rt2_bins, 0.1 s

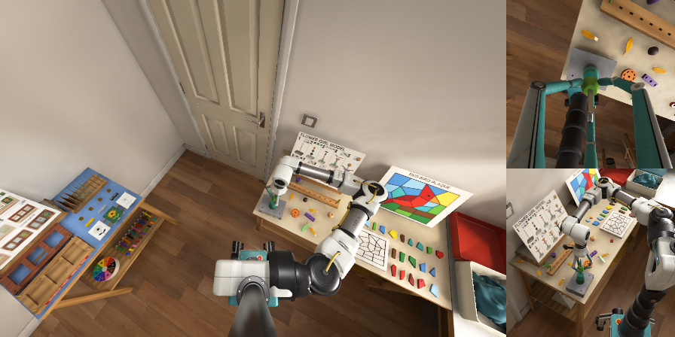R 395 -128 191, 0 0 -100, -54 -84 0, 33, tips 0 -23 198, 19 11 199, -20 12 199. Base. Camera 51 -7 1154, 49 1 -87, 2 -100 0

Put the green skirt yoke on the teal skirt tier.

0 128 128 119 128 128 128 229 128 128 128 128 128 128 128 128 128 128 128 128
